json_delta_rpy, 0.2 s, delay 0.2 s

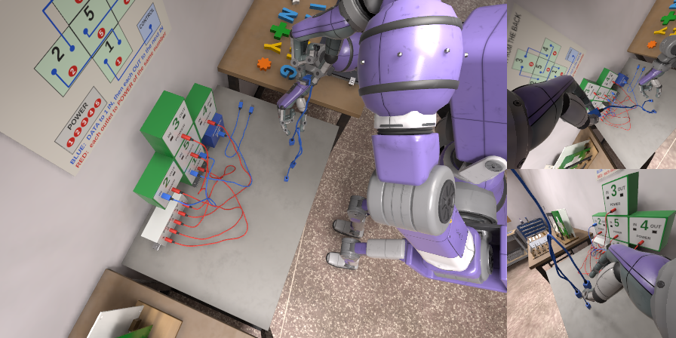R 454 -99 264, -38 63 -67, 86 52 0, 15, tips 15 26 125, 15 69 125, 6 44 74, -10 40 66. L 450 -6 635, -4 38 -93, -92 35 18, 0, tips 15 -37 124, 16 -60 126, 7 -45 63, -11 -43 55. Base. Camera 445 364 1094, 11 -34 -93, -96 -28 -1

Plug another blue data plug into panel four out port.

{}
